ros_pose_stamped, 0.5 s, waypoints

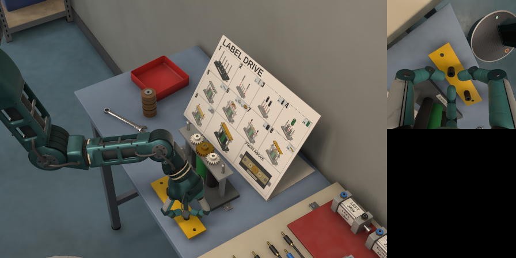R 412 -244 53, 0 0 -100, -45 90 0, 28, tips 0 -22 137, 19 11 137, -19 11 136. Base. Camera -37 -922 1263, 39 56 -74, 82 -57 1
pose: {position: {x: 0.4123, y: -0.2442, z: 0.0525}, orientation: {x: -0.229, y: 0.974, z: 0.000, w: 0.002}}
gripper: {position: 0.0277}
thumb: {thumb_x: 0.0000, thumb_y: -0.0224, thumb_z: 0.1368}
index: {index_x: 0.0190, index_y: 0.0110, index_z: 0.1366}
middle: {middle_x: -0.0191, middle_y: 0.0111, middle_z: 0.1365}
base: {forward: 0.0000, left: 0.0000, turn_left: 0.000}

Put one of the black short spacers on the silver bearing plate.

pose: {position: {x: 0.4134, y: -0.2443, z: 0.0215}, orientation: {x: -0.229, y: 0.974, z: 0.000, w: 0.002}}
index: {index_x: 0.0193, index_y: 0.0106, index_z: 0.1359}
middle: {middle_x: -0.0191, middle_y: 0.0110, middle_z: 0.1365}
base: {forward: 0.0001, left: 0.0000, turn_left: 0.000}
